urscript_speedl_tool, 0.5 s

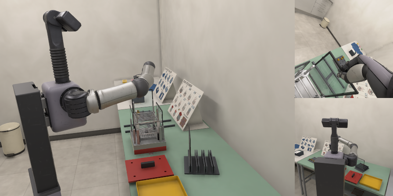R -59 409 1472, -5 100 6, -34 -7 94, 0, tips 12 34 104, 18 44 106, 2 42 104, -10 41 102. Base. Camera 1503, -2 29 96, 100 6 0

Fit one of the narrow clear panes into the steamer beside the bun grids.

speedl(in_tool([-0.001, -0.008, 0.050, 0.00, 0.00, 0.00]), a=5)
rq_move(255)
set_thumb([0.000, 0.000, 0.000])
set_index([0.000, 0.000, 0.000])
set_middle([0.000, 0.000, 0.000])
set_ring([0.000, 0.000, 0.000])
set_base([0.000, 0.000, 0.000])
